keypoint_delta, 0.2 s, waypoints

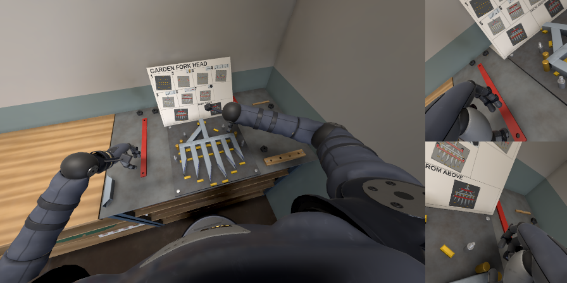R 94 556 470, 0 100 0, 38 0 93, 24, tips 16 20 106, 16 73 108, 6 44 75, -10 40 66, -21 39 60. L -321 533 262, 10 99 2, 12 0 -99, 36, tips 15 -22 124, 24 -73 126, 7 -73 125, -10 -40 66, -21 -39 60. Base. Head -14 56. Camera 1478, 0 83 56, 100 0 0

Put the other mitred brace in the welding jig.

R531511543492501511510501490t500501500i500498499m500500499r500500500l501500499 L478506477519499517489500499t500500500i500500500m500500500r500500500l500500500 B500500500
